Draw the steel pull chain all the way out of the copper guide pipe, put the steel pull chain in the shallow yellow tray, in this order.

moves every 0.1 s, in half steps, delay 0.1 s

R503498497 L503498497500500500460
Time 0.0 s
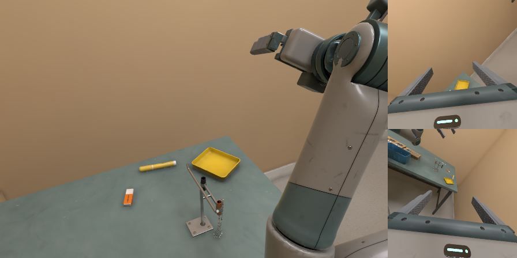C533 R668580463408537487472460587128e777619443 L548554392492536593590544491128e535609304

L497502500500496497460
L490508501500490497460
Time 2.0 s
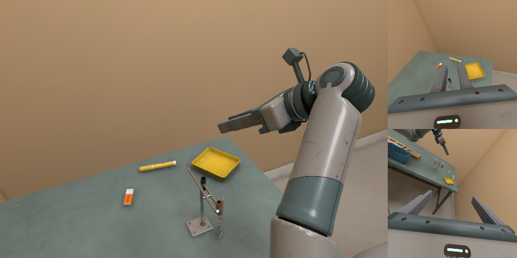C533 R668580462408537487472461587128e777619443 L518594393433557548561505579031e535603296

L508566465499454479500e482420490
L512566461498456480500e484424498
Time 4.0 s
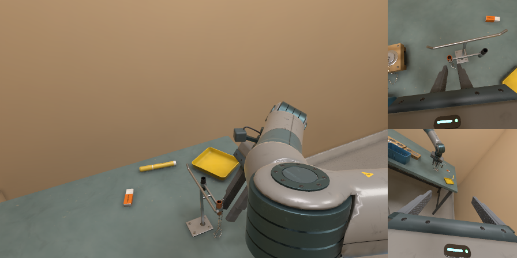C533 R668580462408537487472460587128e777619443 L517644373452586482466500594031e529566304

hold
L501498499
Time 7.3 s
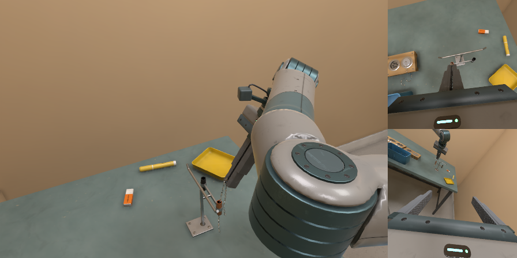C533 R668580462408537487472461587128e777619443 L518614373452586483467500594004e533546302

L494370494e557352490
L497376500e557374495
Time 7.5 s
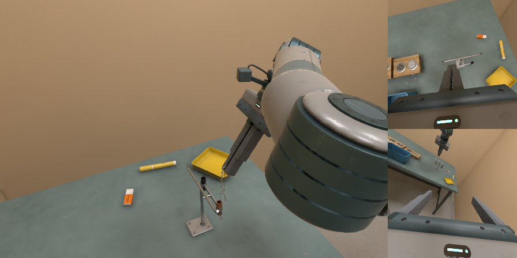C533 R668580462408537487472461587128e777619443 L518604373451586483467500594004e538533300

R501498499 L500388508500502500500e549398505
L502410526501504501500
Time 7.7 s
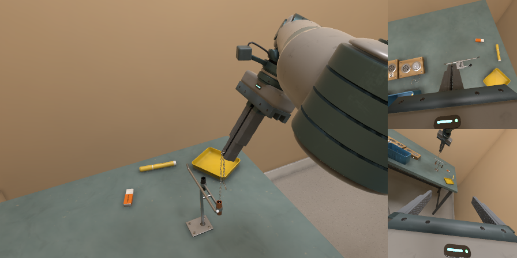C533 R668580462408537487472460587128e777619443 L517594373452586483467500594004e542524300

L504434541501508501500
L505464559501510501500
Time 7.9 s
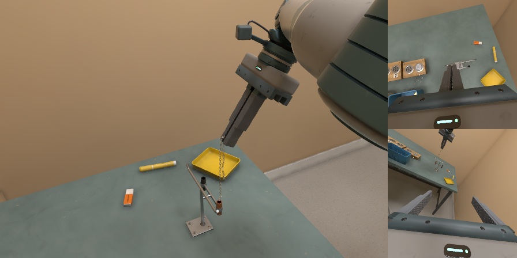C533 R668580462408537487472460587128e777619443 L517586375451586484468500595004e545519302

L504488576500514503500
L504508593500516503500
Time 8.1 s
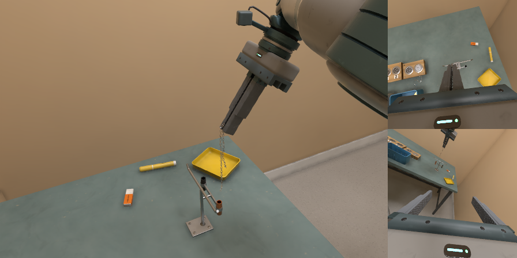C533 R668580463408537487472460587128e777619443 L517584380451586485471500596004e546516307

L505518606500520503500
L505528612501520501500
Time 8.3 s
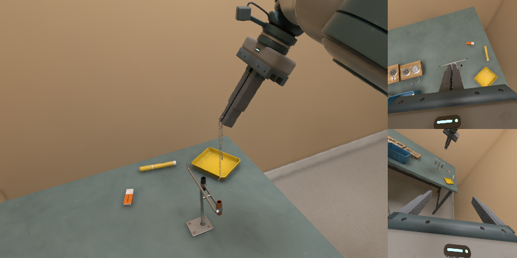C533 R668580463408537487472460587128e777619443 L517584387449585486475500597004e547514314

L506534616503522503500e501502599
L505542617503522503500e500512603
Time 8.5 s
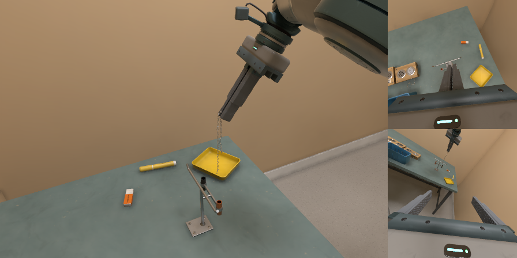C533 R668580463408537487472461587128e777619443 L518587397448585489480501598004e547513323

L505550617503522503500e501516605
L505558617503522503500e507518608
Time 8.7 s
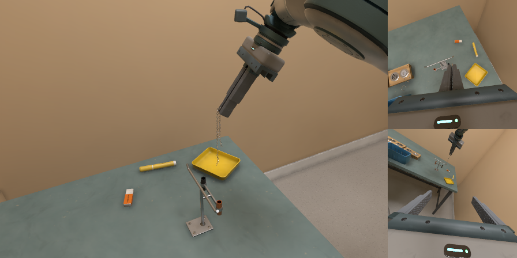C533 R668580463408537487472461587128e777619443 L518590407447584492486501599004e547514331

L505564615503520503500
L505566609503520503500
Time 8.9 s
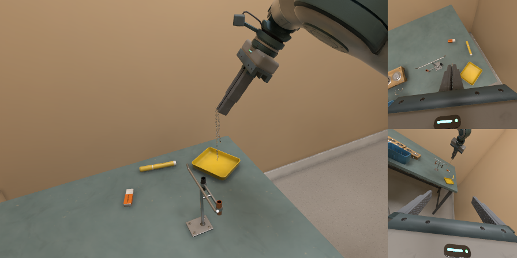C533 R668580463408537487472461587128e777619443 L518595416446584495491500600004e548515340

L505564598501518501500
L503556581501516501500
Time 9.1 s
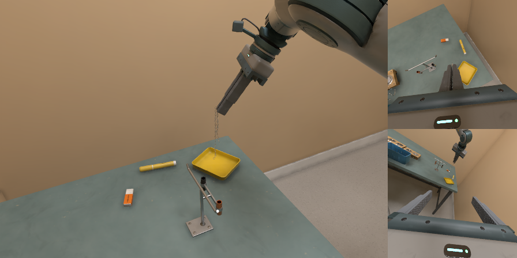C533 R668580463408537487472461587128e777619443 L518601425445584498497501600004e549517348

L503546564501512501500
L501534544501510501500
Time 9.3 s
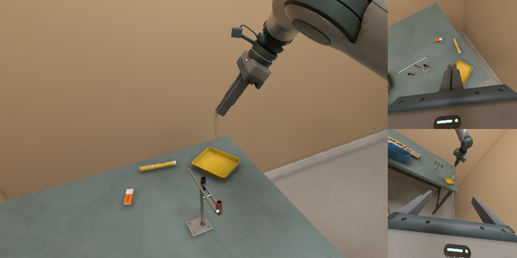C533 R668580463408537487472461587128e777619443 L518606432445584500501501600004e550519353

L502522528
L503512514
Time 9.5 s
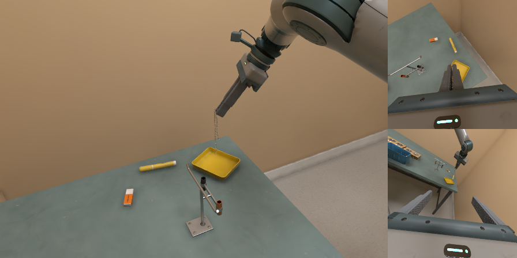C533 R668580463408537487472461587128e777619443 L518609436445583501503501600004e550520356

L503504506
hold
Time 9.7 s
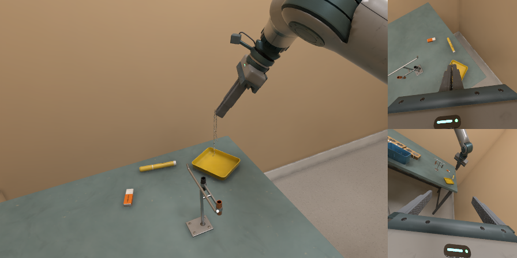C533 R668580463408537487472461587128e777619443 L518610437445583502504500600004e550520357

hold
hold
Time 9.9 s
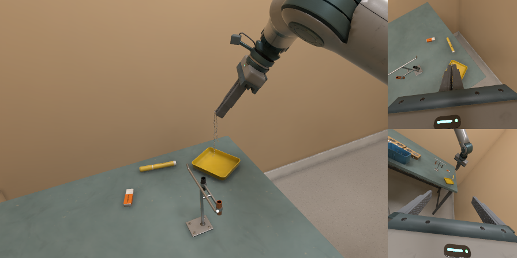C533 R668580463408537487472460587128e777619443 L518610437445583502504500600004e551520357

hold
hold
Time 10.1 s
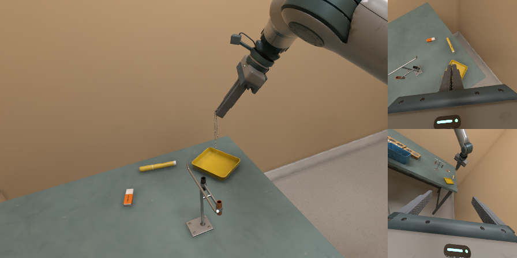C533 R668580463408537487472461587128e777619443 L518610437445583502504500600004e551520357

L500498497
hold
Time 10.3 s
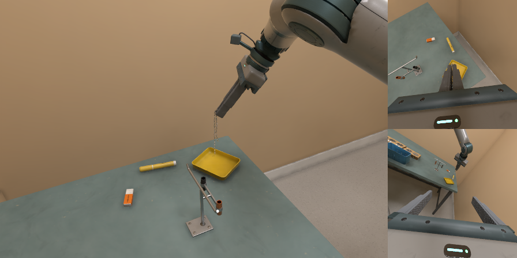C533 R668580463408537487472461587128e777619443 L518610437445583502504500600004e551520357

hold
L501514499
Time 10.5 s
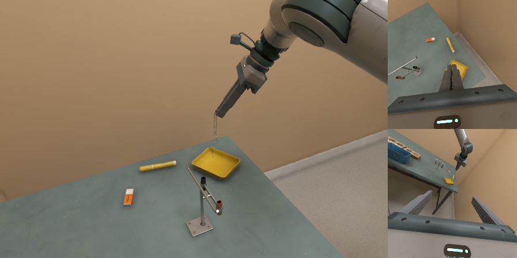C533 R668580463408537487472461587128e777619443 L518610437445583502504500600004e550520357

L501532499
L501556499
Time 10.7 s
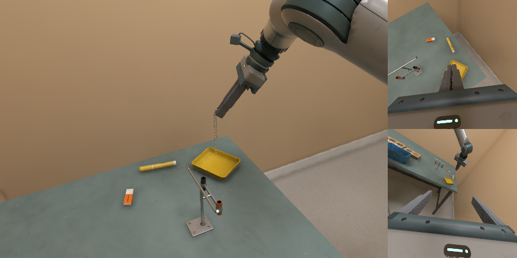C533 R668580463408537487472461587128e777619443 L518611437445583502504500600004e550521358

L501570499
L501580499
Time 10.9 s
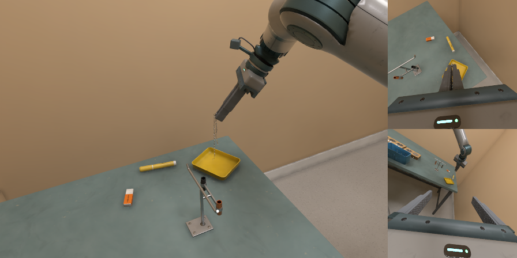C533 R668580463408537487472461587128e777619443 L518616437445583502504500600004e550523359

L503584497e490546530
L503586497503502500500
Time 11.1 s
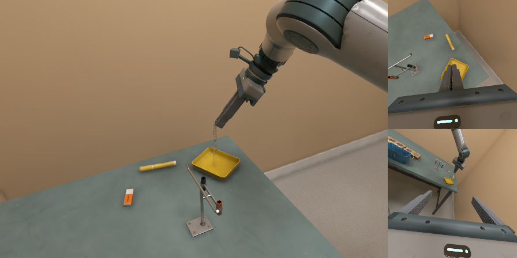C533 R668580463408537487472461587128e777619443 L518623438445583502504500600004e549526362

L503588497
L501588499
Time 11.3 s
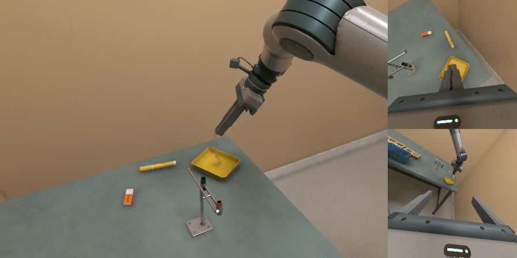C533 R668580463408537487472461587128e777619443 L518630437445583502504500600004e548530363

L501586499
L503580500
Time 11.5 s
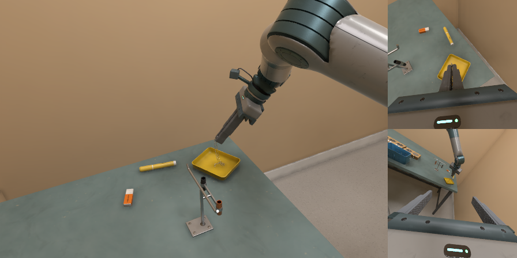C533 R668580463408537487472460587128e777619443 L518637437445583503505499600004e548533366

L503574500500500500500
L501564499
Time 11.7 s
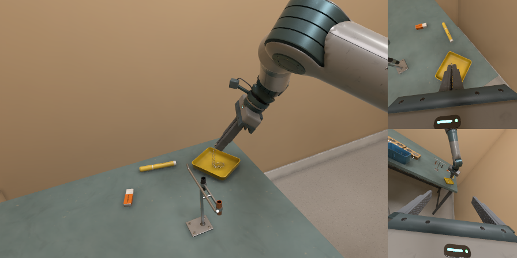C533 R668580463408537487472461587128e777619443 L518644438445583503505499600004e548537368

L501554499
L501544499
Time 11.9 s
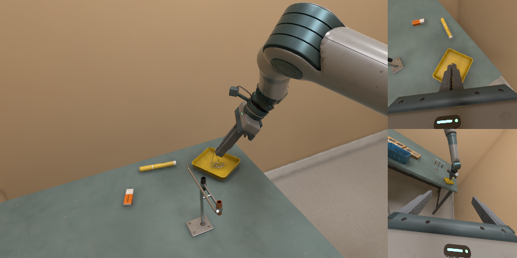C533 R668580463408537487472461587128e777619443 L518650438445583503505500600004e548539370

L503536497
L503524497
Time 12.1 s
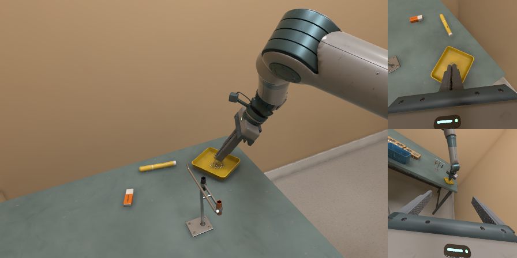C533 R668580463408537487472461587128e777619443 L518654438445583503505500600004e548541372

hold
hold
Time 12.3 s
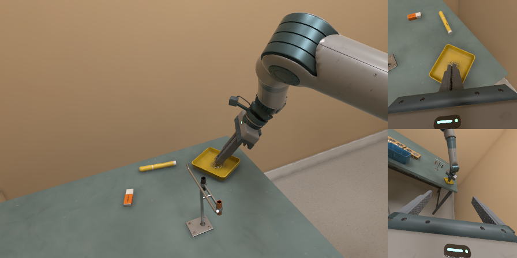C533 R668580463408537487472461587128e777619443 L518656438445583503505500600004e548542372

hold
hold
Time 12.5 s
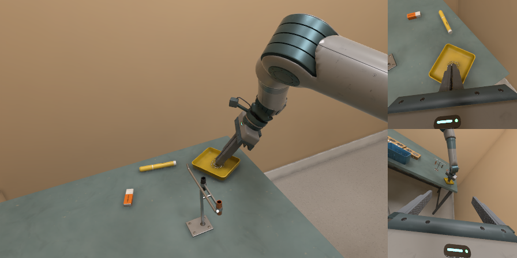C533 R668580463408537487472460587128e777619443 L518656438445583503505499600004e548542372

L501498499500500500537
hold
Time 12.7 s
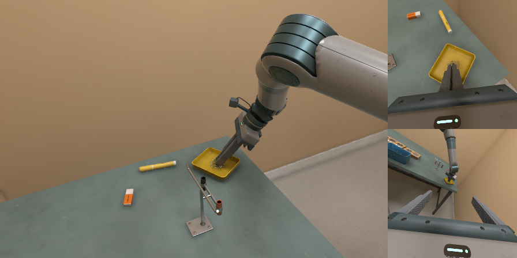C533 R668580463408537487472461587128e777619443 L518656438445583503505499600020e548542372

L501498499
hold
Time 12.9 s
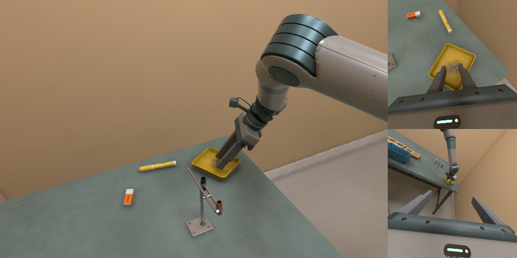C533 R668580463408537487472461587128e777619443 L518656438445583503505499600041e548542372

L501486499
L504466499
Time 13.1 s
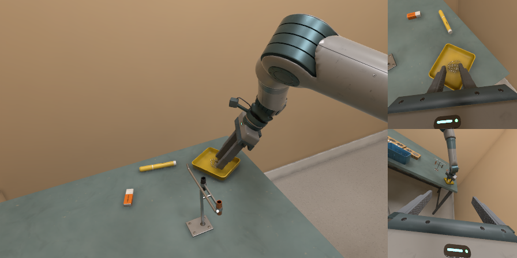C533 R668580463408537487472461587128e777619443 L518656438445583503505500600041e548542372

L506436497
L509404497
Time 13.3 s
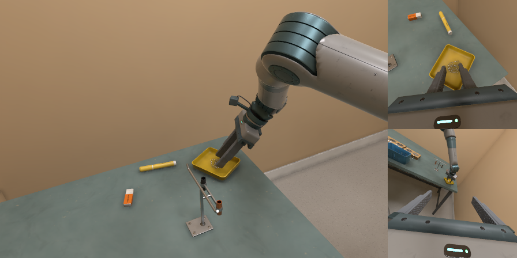C533 R668580463408537487472461587128e777619443 L518652438445583503505500600041e548540371

L510380499
L511370497
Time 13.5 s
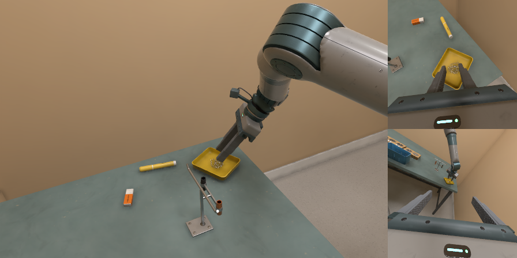C533 R668580463408537487472461587128e777619443 L519643438445583503505499600041e548535368

L510382499e508448468
L509408497e506464477
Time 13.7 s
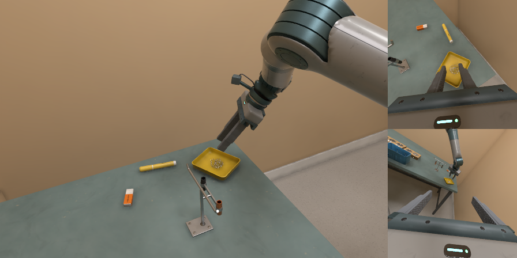C533 R668580462408537487472460587128e777619443 L519633438445583504505499600041e549530364

L506438497
hold
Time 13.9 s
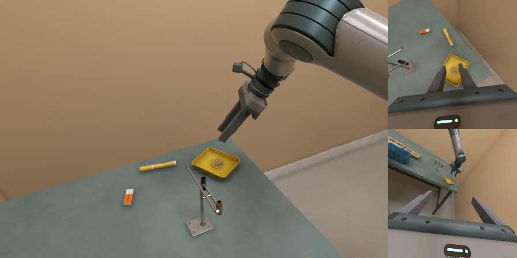C533 R668580463408537487472461587128e777619443 L520627438445583503505499600041e549527362

hold
hold
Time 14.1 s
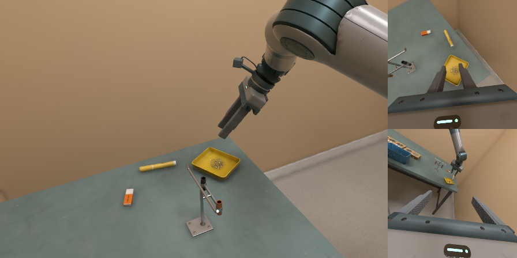C533 R668580463408537487472461587128e777619443 L520626438445583503505499600041e549527361

L501496499
hold
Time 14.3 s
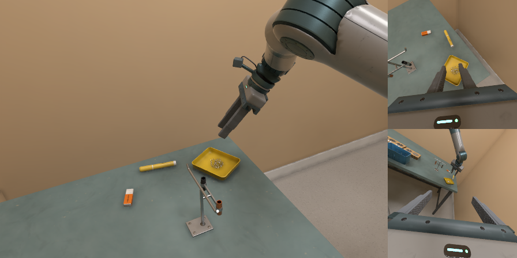C533 R668580463408537487472461587128e777619443 L520626438445583503505500600041e549526362

hold
hold
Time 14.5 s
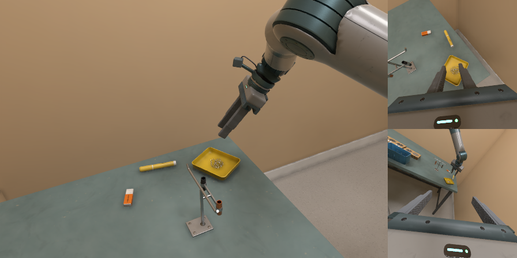C533 R668580463408537487472461587128e777619443 L520625438445583503505500600041e549526362

hold
hold
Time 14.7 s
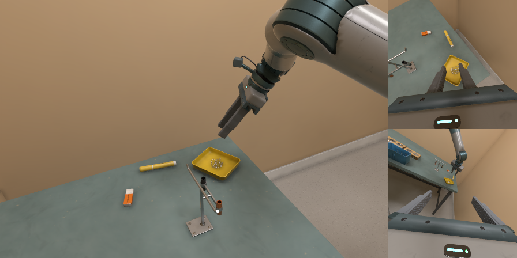C533 R668580463408537487472461587128e777619443 L520625438445583503505500600041e549526362

hold
